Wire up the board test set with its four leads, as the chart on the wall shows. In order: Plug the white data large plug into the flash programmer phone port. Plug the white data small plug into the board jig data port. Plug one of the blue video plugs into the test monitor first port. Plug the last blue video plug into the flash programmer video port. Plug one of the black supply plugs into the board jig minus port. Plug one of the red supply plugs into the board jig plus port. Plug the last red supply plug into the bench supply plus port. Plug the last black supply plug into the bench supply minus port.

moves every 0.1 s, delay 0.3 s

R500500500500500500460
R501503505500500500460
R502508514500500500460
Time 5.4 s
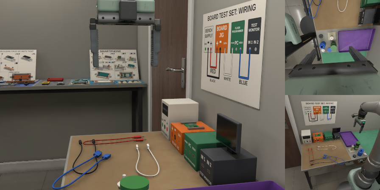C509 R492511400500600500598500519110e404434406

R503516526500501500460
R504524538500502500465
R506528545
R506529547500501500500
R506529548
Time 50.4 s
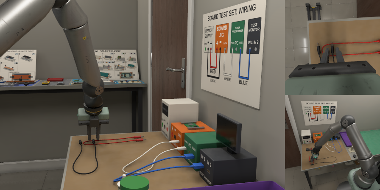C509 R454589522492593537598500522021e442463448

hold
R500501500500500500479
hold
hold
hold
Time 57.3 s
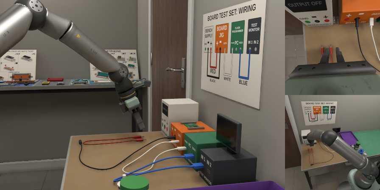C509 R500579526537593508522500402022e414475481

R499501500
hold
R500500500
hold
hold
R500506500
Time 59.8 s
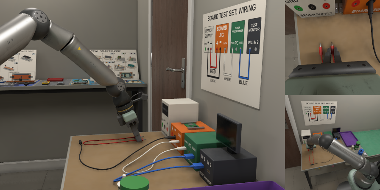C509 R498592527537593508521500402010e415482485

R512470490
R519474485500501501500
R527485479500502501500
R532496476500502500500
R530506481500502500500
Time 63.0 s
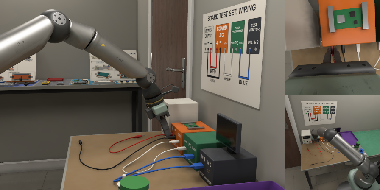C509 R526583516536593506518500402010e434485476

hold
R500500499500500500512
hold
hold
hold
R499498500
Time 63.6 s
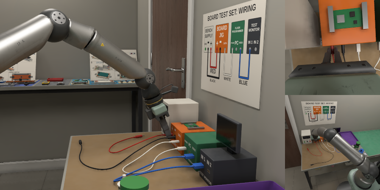C509 R526583515538592507518500402022e433484476

R499496500
R497491500
R493483500
R486480505500498500500
R477483514500494500500
R470489523500490500500
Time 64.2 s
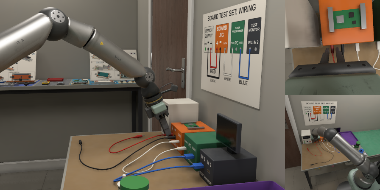C509 R525581515538592507518500402022e432483476

R465495532500487500500e480492505
R464502534499486500500
R467506532499487500500
R474511525500491501500
R481518518500494501500
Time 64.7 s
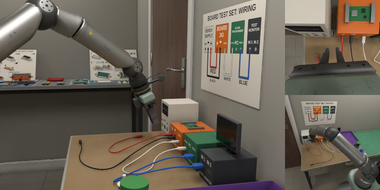C509 R512573525536592512531500405022e423475476

R488518512500497500500
R493514508
R496508504500499500500
hold
hold
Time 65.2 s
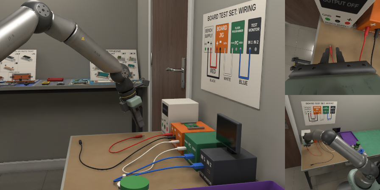C509 R499580538534593517546499411022e418478480

R500500500
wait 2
R499506500501499500500
R499512500
R499514500500499500500
R499514500500498500500
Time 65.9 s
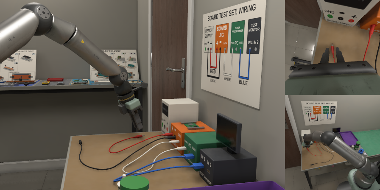C509 R498582539533593517547499412022e418479481

R500512499
R501511499
R499509500
R500507500
R500503500
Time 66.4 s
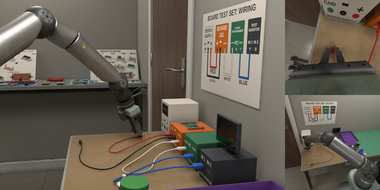C509 R498589539533592519549500413022e421482482

R500501501
R500501501500500500478
hold
hold
hold
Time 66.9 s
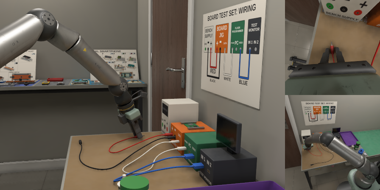C509 R497592539533593519549500413022e421483483

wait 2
R500496500
R501490500
R503478498500501500500
R508470496500504500500
R517471491500512501500
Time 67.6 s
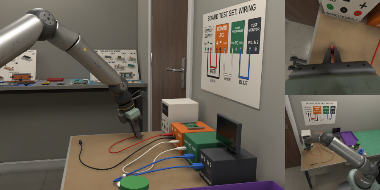C509 R497591539533593519549500413010e421483482

R526479487500519501500
R531493487500520500500
R531506490500517500500
R526512495500509500500
R518512500500503499500
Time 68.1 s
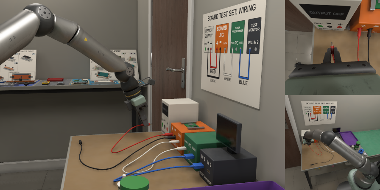C509 R506578534535593512530501405010e420480481

R511507501
R506503501
R503501501
R501501501
hold
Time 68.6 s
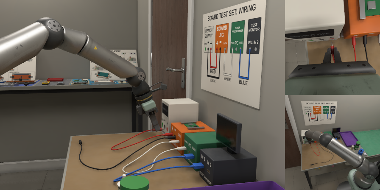C509 R517583532537593507517500402010e426490484

hold
R501500500500499501500
R503500501
R505500501
R505500501
R506499501
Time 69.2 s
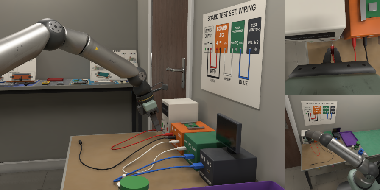C509 R518583533536593507518500402010e427491483

R507500502
R509500503
R510500503
R510500503
R512500503
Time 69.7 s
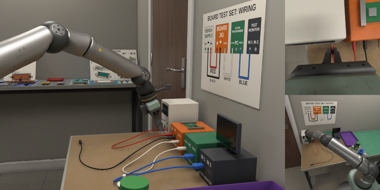C509 R521583533536593507518500402010e430493483

hold
hold
R504500502
R501500501
R499500501
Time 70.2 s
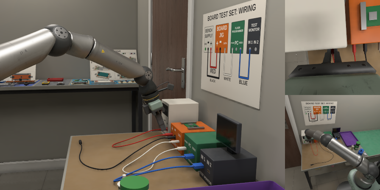C509 R523583533535594506518500402010e433495483

R498500500
hold
hold
R500500500
hold
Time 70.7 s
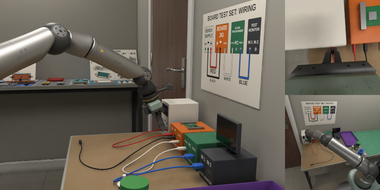C509 R523583533537593507518501402010e431494483

hold
hold
R499500500500500500512
hold
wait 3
R499497500
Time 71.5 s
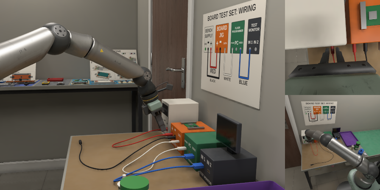C509 R522583533536593507518500402022e431494483

R498494500
R493486499499499500500
R488479498499498500500
R476479496500493500500
R463484493500486500500
R453490491500478500500
R448496491500471501500
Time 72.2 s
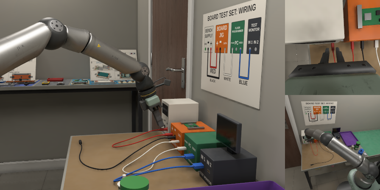C509 R519577533536593507520500402022e428489482

R445500491500467501500
R444501491500465500500
R443501491500464500500
R443500490500463500500
R443501490499463500500
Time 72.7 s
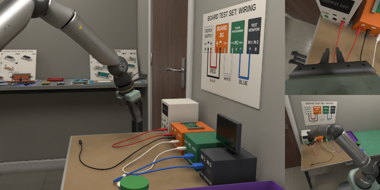C509 R493572529529593523561500421022e419465469

R444501490499464501500
R447503490500466501500
R452506490500468501500
R461513493500474501500
R473520495500481501500
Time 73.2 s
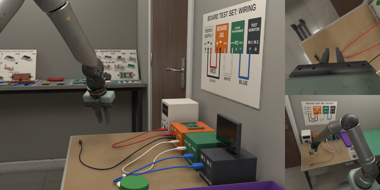C509 R461573524508593536598499479022e424452450

R484519497500487501500
R491512498500492501500
R495506499
R498504500500499500500
R499502500
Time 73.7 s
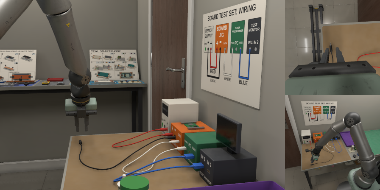C509 R442580520491593536597500524022e432454445

hold
R500500500
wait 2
R500506500
R500512501
R500514501
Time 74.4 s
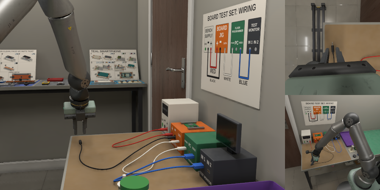C509 R441582520490593536596500527022e433455446

R500514501
R500513500
R500511500
R500509500
R500507500
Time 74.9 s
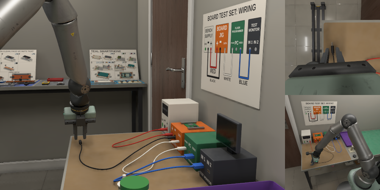C509 R441588520490593536596500527022e436459449

hold
hold
R500501500500500500478
hold
hold
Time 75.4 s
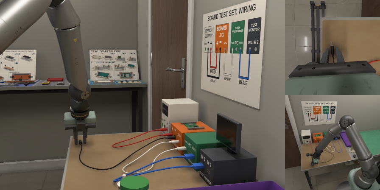C509 R441592520490593536596500527022e439461450

hold
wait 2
R501497500
R502492500500501500500
R505482502500504500500
R511474504500507500500
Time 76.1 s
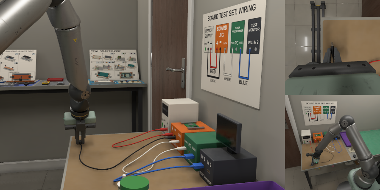C509 R441592520490593536596500527010e439461450

R519471506499513500500
R527474508499519500500
R537482513500526500500
R546492515500533500500
R551498517500537500500
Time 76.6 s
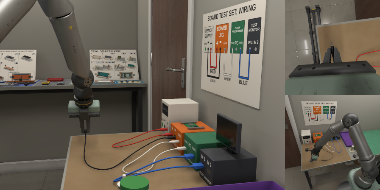C509 R448580522496593537599500511010e432455448

R553499517500539499500
R555500516500540499500
R554501516500540499500
R554501516500540499500
R552501516500539499500
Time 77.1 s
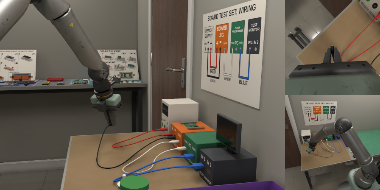C509 R474576530519593531585501447010e421458460

R548503514500533499500
R543505512500526499500
R534509509500517499500
R526512507500509499500
R520512505500504500500
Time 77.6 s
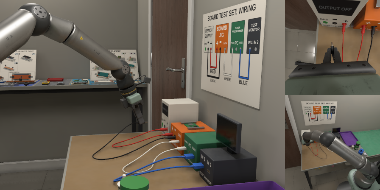C509 R503577538535593511531500405010e416479482

R515511503
R509507502
R505502501
hold
R501500500
